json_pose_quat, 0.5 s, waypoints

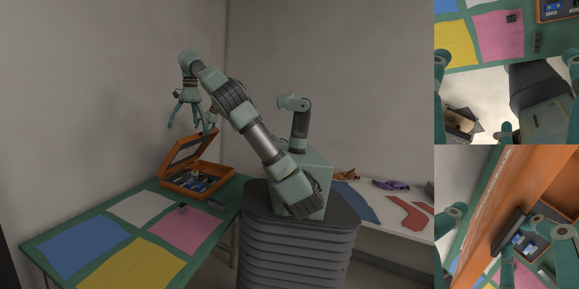R 490 -420 339, 42 -15 -89, -84 30 -45, 59, tips 0 -62 147, 21 13 147, -21 13 147. L 453 0 465, 0 0 -100, 0 -100 0, 142, tips 0 82 147, 71 -41 147, -71 -41 147. Base. Camera 224 779 622, 14 -95 -28, -99 -16 4
{"right": {"position": [0.490, -0.420, 0.339], "rotation": [0.133, -0.561, 0.796, -0.187], "gripper": 0.059, "thumb": [0.000, -0.062, 0.147], "index": [0.021, 0.013, 0.147], "middle": [-0.021, 0.013, 0.147]}, "left": {"position": [0.453, 0.000, 0.465], "rotation": [0.001, -1.000, 0.000, 0.001], "gripper": 0.142, "thumb": [0.000, 0.082, 0.147], "index": [0.071, -0.041, 0.147], "middle": [-0.071, -0.041, 0.147]}, "base": [0.000, 0.000, 0.000]}

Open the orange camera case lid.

{"right": {"position": [0.515, -0.428, 0.354], "rotation": [0.133, -0.560, 0.795, -0.189], "gripper": 0.040, "thumb": [0.000, -0.034, 0.147], "index": [0.021, 0.010, 0.147], "middle": [-0.021, 0.012, 0.147]}, "left": {"rotation": [0.000, -1.000, 0.000, 0.000]}}
